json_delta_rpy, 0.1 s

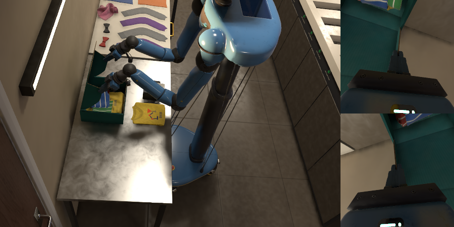R 601 -136 286, 68 -5 -73, 10 99 3, 3. L 598 117 285, 68 7 -72, -14 99 -3, 3. Base. Camera 388 1305 1653, -11 -61 -79, -99 0 13

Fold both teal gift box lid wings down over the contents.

{"right": {"position": {"x": -4.6, "y": 0.0, "z": -3.1}, "rotation": {"roll": -0.4, "pitch": -1.5, "yaw": 0.1}, "grip": 0.04}, "left": {"position": {"x": -4.6, "y": -0.1, "z": -3.1}, "rotation": {"roll": 0.0, "pitch": -1.5, "yaw": 0.1}}}
